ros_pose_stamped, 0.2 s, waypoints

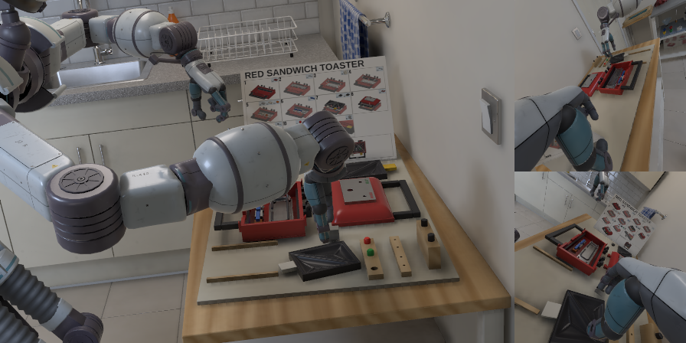R 778 -247 97, 1 0 -100, 2 100 0, 71, tips 21 12 153, 30 104 155, 6 104 155. L 515 314 178, 0 0 -100, -75 66 0, 28, tips 24 -25 134, 24 -92 136, 9 -54 92. Base. Camera 740 -1639 754, -6 93 -35, 99 2 -11
right_pose: {position: {x: 0.7782, y: -0.2474, z: 0.0974}, orientation: {x: 0.011, y: 1.000, z: 0.001, w: 0.007}}
right_gripper: {position: 0.0711}
right_thumb: {thumb_x: 0.0208, thumb_y: 0.0124, thumb_z: 0.1533}
right_index: {index_x: 0.0300, index_y: 0.1038, index_z: 0.1550}
right_middle: {middle_x: 0.0060, middle_y: 0.1041, middle_z: 0.1546}
left_pose: {position: {x: 0.5152, y: 0.3140, z: 0.1784}, orientation: {x: 0.410, y: -0.912, z: 0.002, w: 0.000}}
left_gripper: {position: 0.0278}
left_thumb: {thumb_x: 0.0243, thumb_y: -0.0248, thumb_z: 0.1335}
left_index: {index_x: 0.0244, index_y: -0.0915, index_z: 0.1356}
left_middle: {middle_x: 0.0089, middle_y: -0.0544, middle_z: 0.0923}
base: {forward: 0.0000, left: 0.0000, turn_left: 0.000}

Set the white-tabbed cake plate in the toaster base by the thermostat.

right_pose: {position: {x: 0.7714, y: -0.2520, z: 0.0854}, orientation: {x: 0.024, y: 1.000, z: 0.001, w: 0.003}}
right_gripper: {position: 0.0912}
right_thumb: {thumb_x: 0.0218, thumb_y: 0.0004, thumb_z: 0.1533}
right_index: {index_x: 0.0300, index_y: 0.1148, index_z: 0.1550}
right_middle: {middle_x: 0.0060, middle_y: 0.1151, middle_z: 0.1546}
left_pose: {position: {x: 0.5151, y: 0.3140, z: 0.1785}, orientation: {x: 0.410, y: -0.912, z: 0.002, w: 0.000}}
left_thumb: {thumb_x: 0.0242, thumb_y: -0.0247, thumb_z: 0.1337}
left_index: {index_x: 0.0242, index_y: -0.0915, index_z: 0.1355}
left_middle: {middle_x: 0.0089, middle_y: -0.0544, middle_z: 0.0925}
base: {forward: 0.0000, left: 0.0001, turn_left: 0.000}
